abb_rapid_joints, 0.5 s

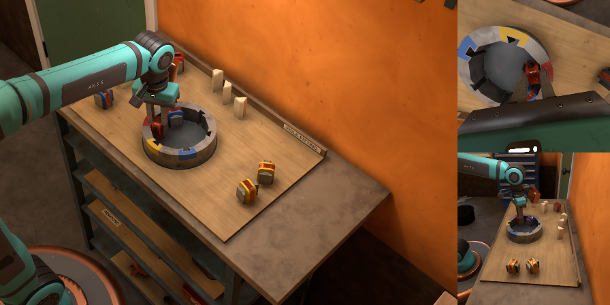R joints -20 -12 114 -1 77 -27, 507 157 81, 1 -1 -100, -73 68 -2, 24. Camera 119 -855 1197, 34 56 -76, 88 -47 5
MoveAbsJ [-19.7,-11.6,114.3,-0.8,76.8,-27.4], vmax, fine, tool0;
g_MoveTo 23.7;

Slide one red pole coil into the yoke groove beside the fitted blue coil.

MoveAbsJ [-19.7,-11.6,114.3,-0.9,76.8,-27.4], vmax, fine, tool0;
g_MoveTo 43.7;
